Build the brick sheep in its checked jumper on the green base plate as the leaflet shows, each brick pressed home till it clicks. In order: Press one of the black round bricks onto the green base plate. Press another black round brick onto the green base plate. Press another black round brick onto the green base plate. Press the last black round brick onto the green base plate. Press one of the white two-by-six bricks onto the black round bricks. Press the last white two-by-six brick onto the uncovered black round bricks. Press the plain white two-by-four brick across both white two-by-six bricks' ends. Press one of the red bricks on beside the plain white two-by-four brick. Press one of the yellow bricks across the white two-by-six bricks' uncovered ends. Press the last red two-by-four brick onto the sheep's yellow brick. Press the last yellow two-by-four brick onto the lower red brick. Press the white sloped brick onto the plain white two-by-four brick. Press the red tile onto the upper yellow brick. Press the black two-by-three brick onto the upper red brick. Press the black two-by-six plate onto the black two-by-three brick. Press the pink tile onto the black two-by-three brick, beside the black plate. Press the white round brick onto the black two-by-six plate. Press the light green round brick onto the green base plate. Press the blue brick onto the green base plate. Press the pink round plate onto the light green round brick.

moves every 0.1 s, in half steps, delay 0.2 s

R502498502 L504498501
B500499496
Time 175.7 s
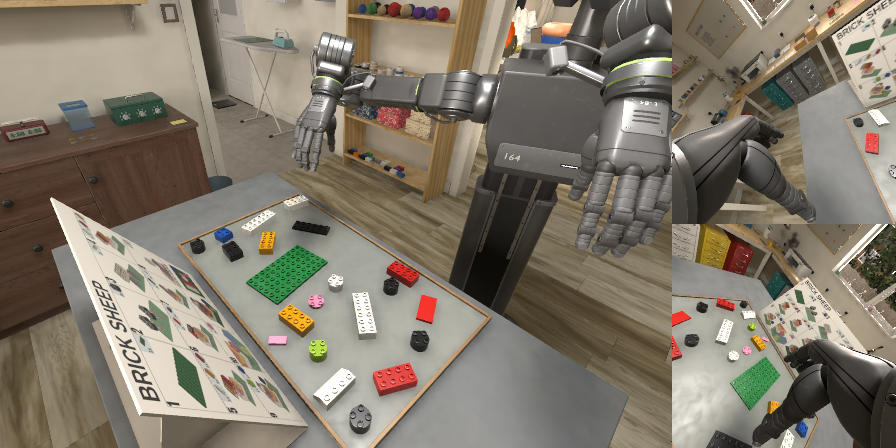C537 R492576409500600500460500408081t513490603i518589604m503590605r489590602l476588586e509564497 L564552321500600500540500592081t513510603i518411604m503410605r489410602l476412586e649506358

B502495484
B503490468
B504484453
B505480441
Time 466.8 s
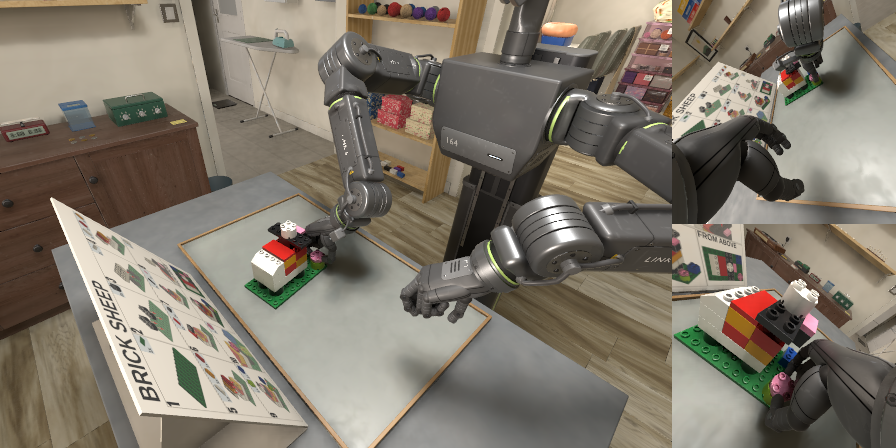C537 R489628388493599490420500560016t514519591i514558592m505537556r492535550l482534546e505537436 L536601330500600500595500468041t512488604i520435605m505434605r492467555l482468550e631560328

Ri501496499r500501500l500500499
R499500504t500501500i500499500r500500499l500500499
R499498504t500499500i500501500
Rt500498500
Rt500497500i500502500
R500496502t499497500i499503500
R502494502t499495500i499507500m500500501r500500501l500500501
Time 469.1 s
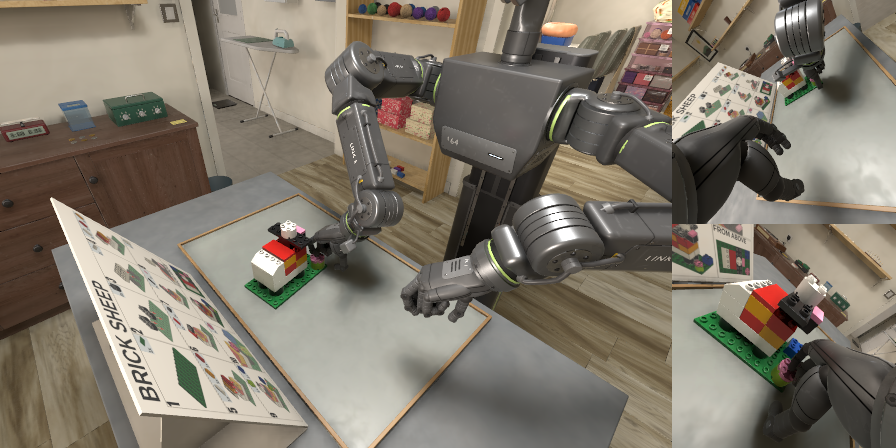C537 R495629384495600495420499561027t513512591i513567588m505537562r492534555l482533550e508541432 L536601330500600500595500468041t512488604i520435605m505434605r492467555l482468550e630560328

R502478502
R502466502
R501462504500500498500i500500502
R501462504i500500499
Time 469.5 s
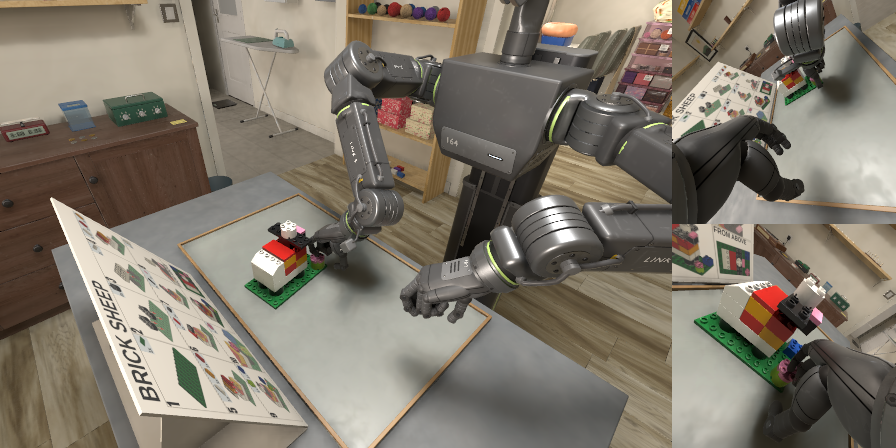C537 R495627383496600495420500560027t513512591i513567593m505537562r492534555l482533550e508539433 L535602330500600500595500468041t512488604i520435605m505434605r492467555l482468550e631560328

R501474504i500500498
hold
Ri500500499
hold
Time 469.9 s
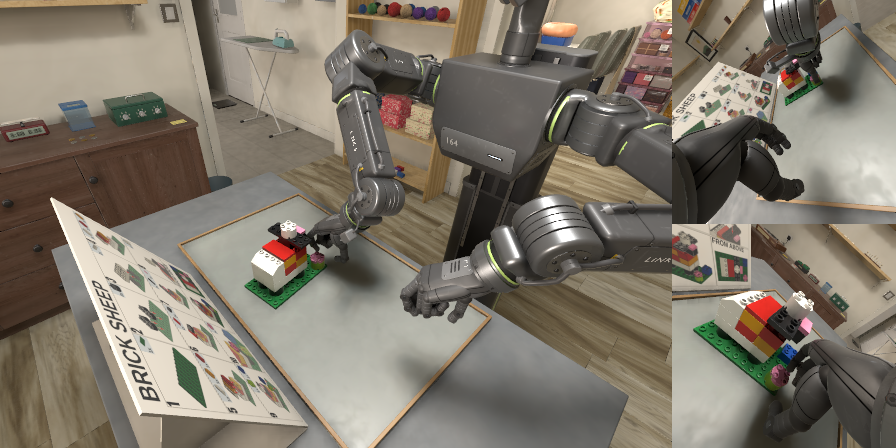C537 R495622384496600495420500560027t513512591i513567592m505537562r492534555l482533550e509535433 L536601330500600500595500468041t512488604i520435605m505434605r492467555l482468550e631560328

hold
hold
R503492505
R507486505
R510476506
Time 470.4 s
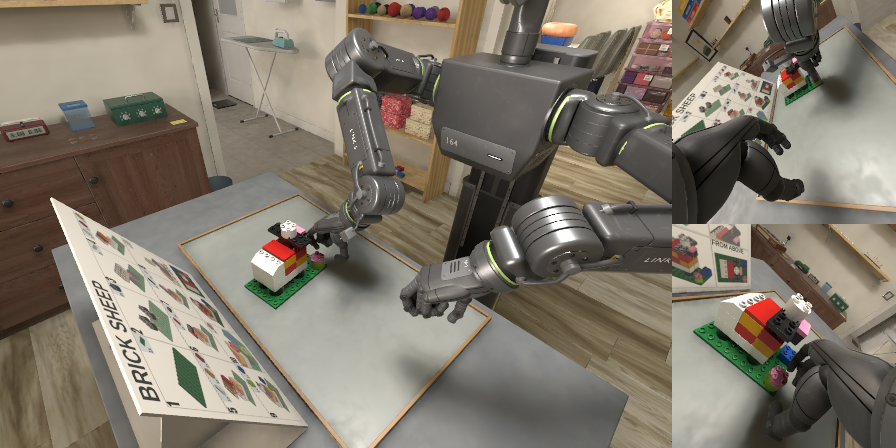C537 R495622383496600495420500560027t513512591i513567591m505537562r492534555l482533550e509535433 L535601330500600500595500468041t512488604i520435605m505434605r492467555l482468550e631560328

R514470507t500498500i500503500
R515462511t499492505i499508506
R516456517t499489510i499513512
R517450521t498487512i500512512
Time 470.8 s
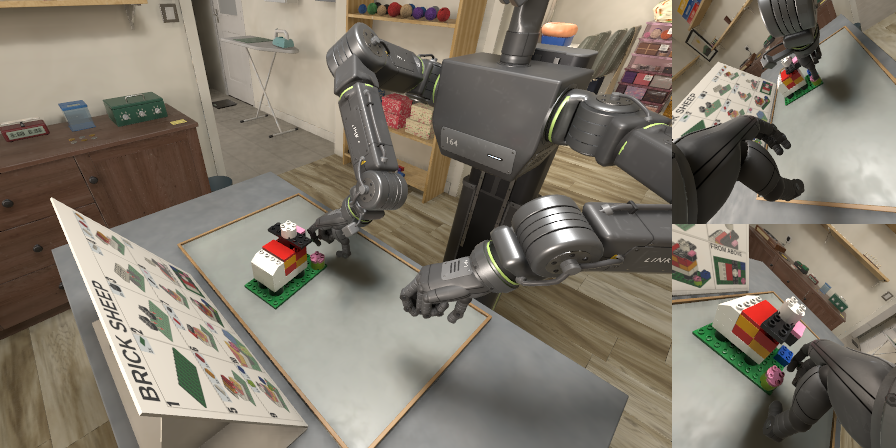C537 R496618384496600495420500560029t513511591i513568592m505537562r492534555l482533550e510531434 L535601330500600500595500468041t512488604i520435605m505434605r492467555l482468550e631560328

R516446525t501491508
R514446526t502495504
R512450526t500499501i500500501
R512456524
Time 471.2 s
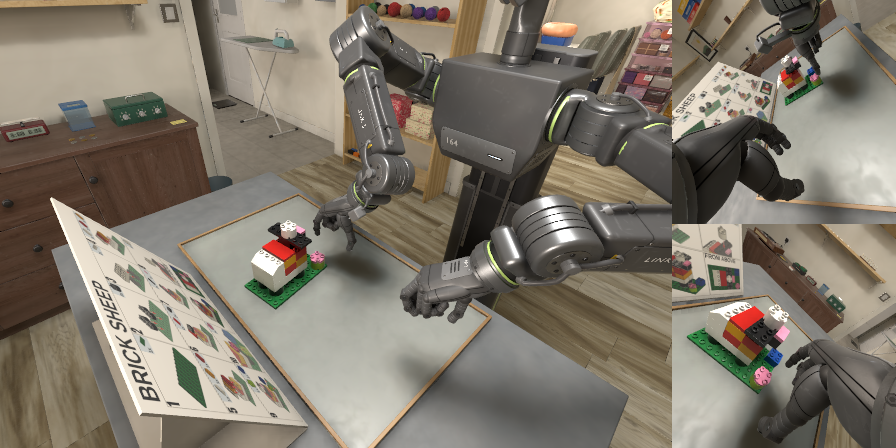C537 R499611387496600495420500560051t513496604i512583605m505537562r492534555l482533550e511523437 L535601330500600500595500468041t512488604i520435605m505434605r492467555l482468550e631560328

R509462523t499500500
R506470519
R505476515
hold
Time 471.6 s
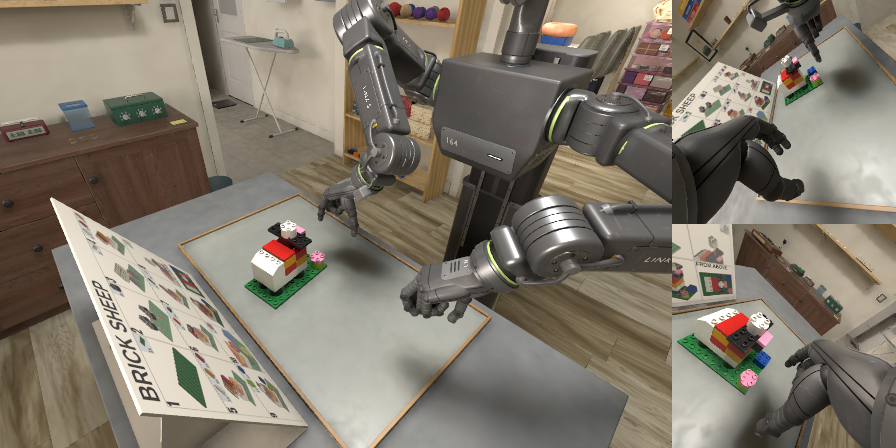C537 R501603390496600495420500560052t512496604i512583606m505537562r492534555l482533550e513517440 L536601330500600500595500468041t512488604i520435605m505434605r492467555l482468550e631560328

R502492508
hold
hold
hold
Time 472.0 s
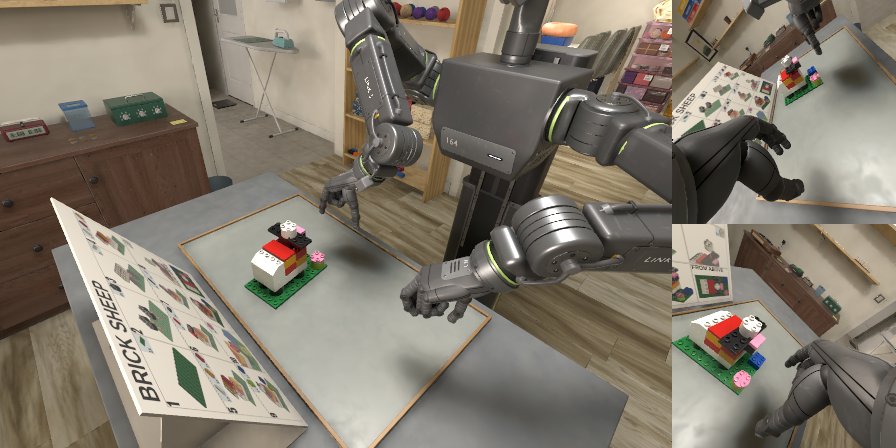C537 R501602391496600495420500560052t512496604i512583606m505537562r492534555l482533550e513516441 L535601330500600500595500468041t512488604i520435605m505434605r492467555l482468550e631560328

hold
hold
hold
hold
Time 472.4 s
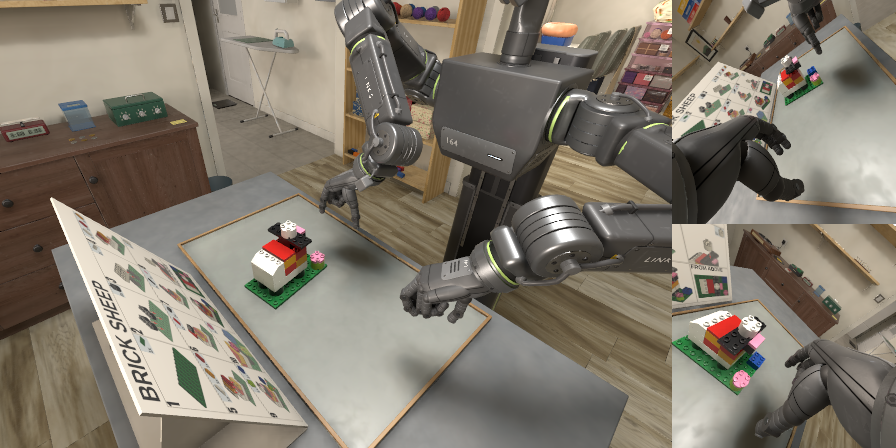C537 R501602391496600495420500560052t512496604i512583606m505537562r492534555l482533550e513516441 L535601330500600500595500468041t512488604i520435605m505434605r492467555l482468550e631560328

hold
hold
hold
hold
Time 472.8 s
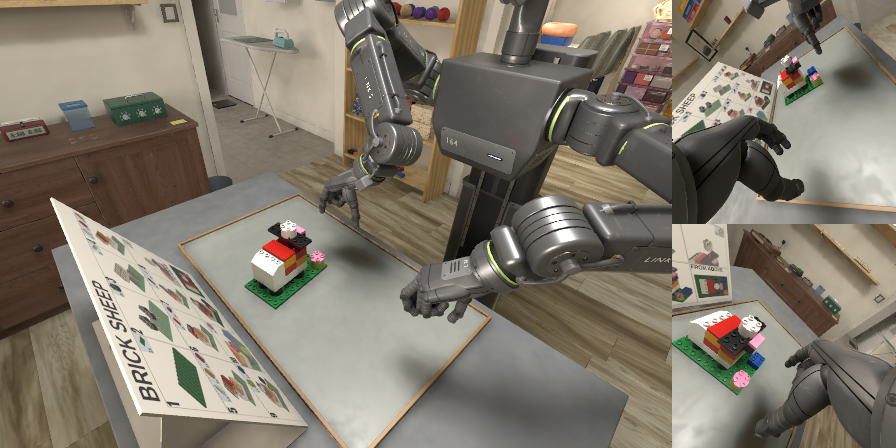C537 R501602391496600495420500560052t512496604i512583606m505537562r492534555l482533550e513516441 L535601330500600500595500468041t512488604i520435605m505434605r492467555l482468550e631560328

done
